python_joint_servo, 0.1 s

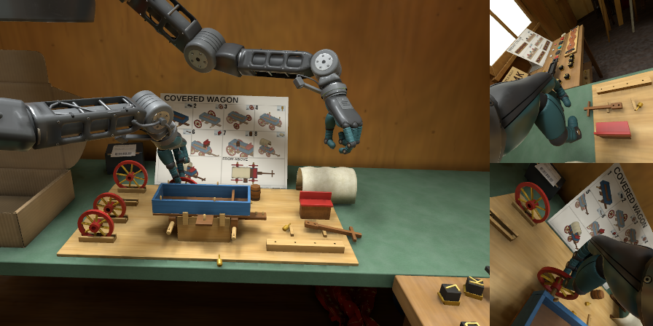R joints 29 16 -77 95 50 -52 -56, 307 124 932, 25 10 -96, -46 89 -3, 3, tips 17 36 124, 24 55 125, 7 53 125, -10 43 55. L joints 39 22 -17 56 54 -64 -46, 673 286 1013, 0 -1 -100, -75 66 0, 11, tips 17 -29 106, 18 -65 107, 6 -43 74, -10 -40 66. Torso joints 576. Base. Camera 797 -569 1308, -37 85 -37, 91 41 3
right.servo_j([0.509, 0.285, -1.346, 1.656, 0.873, -0.914, -0.979])
right.gripper.move(0.003)
right.move_thumb(0.017, 0.036, 0.124)
right.move_index(0.024, 0.055, 0.125)
right.move_middle(0.007, 0.053, 0.125)
right.move_ring(-0.010, 0.043, 0.055)
left.servo_j([0.675, 0.382, -0.305, 0.975, 0.937, -1.109, -0.802])
left.gripper.move(0.011)
left.move_thumb(0.017, -0.029, 0.106)
left.move_index(0.018, -0.065, 0.107)
left.move_middle(0.006, -0.043, 0.074)
left.move_ring(-0.010, -0.040, 0.066)
torso.move(0.576)
base.move(0.000, 0.000, 0.000)

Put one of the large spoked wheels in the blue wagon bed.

right.servo_j([0.509, 0.297, -1.343, 1.663, 0.881, -0.913, -0.985])
right.gripper.move(0.000)
right.move_thumb(0.017, 0.056, 0.116)
right.move_index(0.022, 0.046, 0.122)
right.move_middle(0.005, 0.043, 0.119)
left.gripper.move(0.010)
left.move_index(0.018, -0.066, 0.108)
